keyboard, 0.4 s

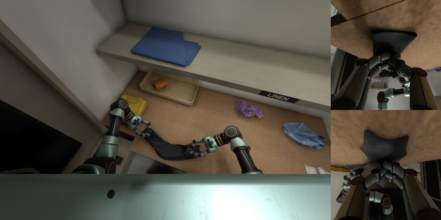R 149 720 175, -79 58 -20, 31 11 -94, 0, tips 0 -8 144, 12 3 146, -12 4 146. L -108 719 276, 57 73 -37, 62 -8 78, 0, tips 0 16 143, 12 1 144, -12 2 144. Base. Head 0 58. Camera 1557, 0 85 53, 100 0 0

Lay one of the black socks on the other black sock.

R> d4 f1 z35 thumb 0 -23 5 index 0 22 3 middle 0 22 4 L> a1 w7 z34 thumb 0 16 5 index 0 -22 3 middle 0 -22 3
